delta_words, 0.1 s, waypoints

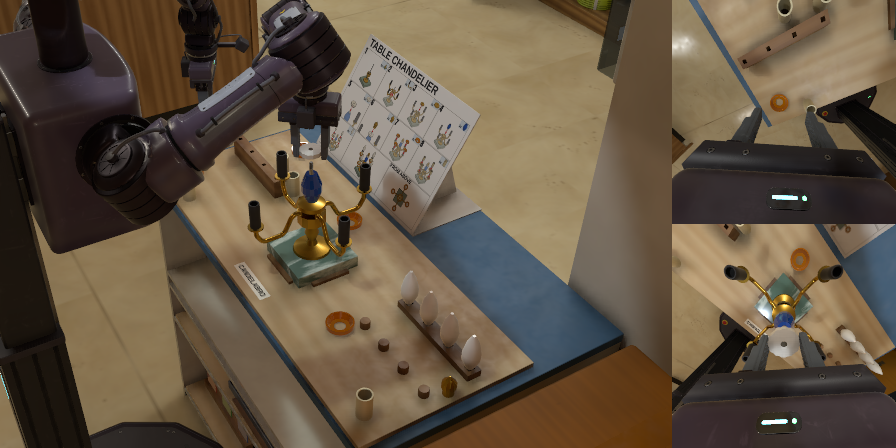R -39 940 1397, 1 100 0, 99 -1 -17, 42. L -275 1014 1683, 0 100 0, 1 0 -100, 63. Base. Camera 2022, 1 62 78, 100 -1 0

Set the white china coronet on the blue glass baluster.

R down 3 away 1 tipaway 0 close 10 L right 1 tipright 1 B500500500
